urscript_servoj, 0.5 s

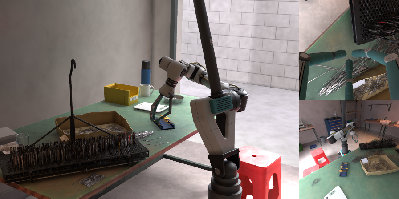R joints 118 17 -68 124 -88 94 -104, 403 109 182, 26 29 -92, 79 48 38, 12, tips 0 -13 199, 11 6 199, -11 6 199. Torso joints 134. Base. Camera -1056 1460 843, 71 -65 -27, -67 -74 1
servoj([2.0624, 0.2918, -1.1924, 2.1649, -1.5443, 1.6334, -1.8174])
rq_move(237)
set_thumb([0.000, -0.013, 0.199])
set_index([0.011, 0.006, 0.199])
set_middle([-0.011, 0.006, 0.199])
set_torso([0.134])
set_base([0.000, 0.000, 0.0000])

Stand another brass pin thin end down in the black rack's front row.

servoj([1.9445, 0.7350, -1.1450, 2.1651, -1.5010, 1.6846, -1.7927])
set_thumb([0.000, -0.014, 0.199])
set_middle([-0.010, 0.006, 0.199])
